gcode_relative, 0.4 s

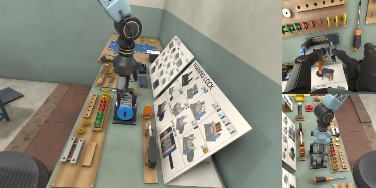R 733 49 102, 2 6 -100, 38 92 6, 16, tips 0 -20 176, 30 113 167, 0 19 179, -30 115 165. Camera 637 -550 487, 24 80 -54, 97 -21 12

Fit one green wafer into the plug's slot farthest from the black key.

G91 G1 X-4.7 Y-5.0 Z28.2 A0.0 B0.0 C11.8 S30.6
M100 (thumb) 0.0 -7.9 0.0
M100 (index) 0.0 6.2 -5.4
M100 (middle) 0.0 8.9 0.1
M100 (ring) 0.0 3.4 -3.0
